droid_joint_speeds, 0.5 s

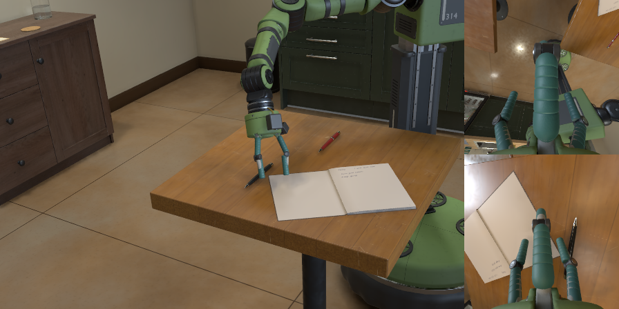R joints 23 90 -50 64 121 -40 -28, 423 -673 41, 50 -4 -86, -20 -98 -7, 64. L joints 141 -15 -136 30 -18 111 -143, 471 -30 460, 0 0 -100, 0 -100 0, 102. Torso joints 647. Camera 1569 -969 679, -88 16 -44, 21 97 -8

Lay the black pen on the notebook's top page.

[0.17, -0.04, 0.15, -0.09, -0.40, -0.57, -0.09, 0.55, 0.00, 0.00, 0.00, 0.00, 0.00, 0.00, 0.00, 0.00, 0.000]
